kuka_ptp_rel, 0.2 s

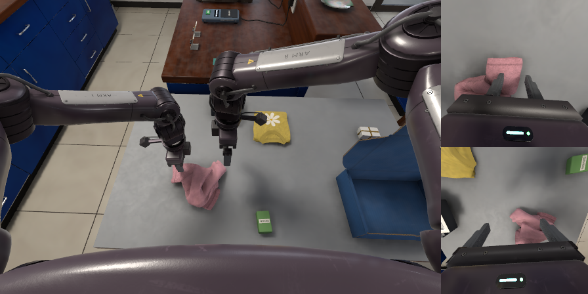R joints 99 10 -118 87 -64 10 77, 485 -20 148, 0 0 -100, -100 0 0, 110. L joints 84 28 -116 87 -61 -4 59, 480 142 47, 0 0 -100, 100 0 0, 46. Torso joints 829. Base. Head 0 57. Camera 127 1 706, 54 0 -84, 0 -100 0

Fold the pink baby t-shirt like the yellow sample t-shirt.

L: PTP_REL {A1 -2.15, A2 -1.22, A3 -0.58, A4 -2.81, A5 1.77, A6 -0.45, A7 -1.29}
